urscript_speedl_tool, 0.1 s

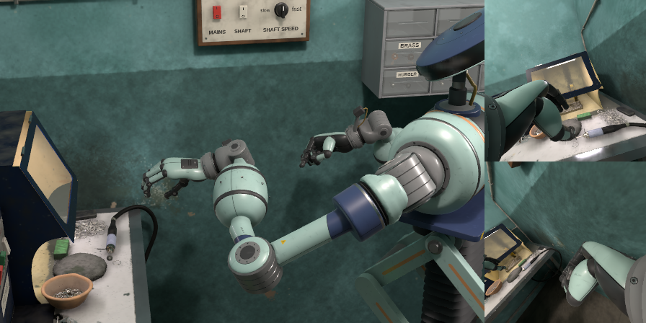R 156 846 1929, -65 49 -58, -61 12 79, 0, tips 21 44 80, 17 48 125, 6 43 74, -10 40 66. L -205 833 1750, -55 81 22, 83 50 24, 39, tips 15 -21 124, 21 -73 125, 4 -76 125, -12 -76 122. Camera 1015, 0 40 92, 100 1 0

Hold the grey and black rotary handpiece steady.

speedl(in_tool([0.000, 0.000, 0.000, 0.00, 0.00, 0.00]), a=5) # right
rq_move(255) # right
set_thumb([0.000, 0.000, 0.000]) # right
set_index([0.000, 0.000, 0.000]) # right
set_middle([0.000, 0.000, 0.000]) # right
set_ring([0.000, 0.000, 0.000]) # right
speedl(in_tool([0.141, 0.051, 0.173, 0.13, -0.38, 0.55]), a=5) # left
rq_move(145) # left
set_thumb([0.000, 0.000, 0.000]) # left
set_index([0.000, 0.000, 0.000]) # left
set_middle([0.000, 0.000, 0.000]) # left
set_ring([0.000, 0.000, 0.000]) # left
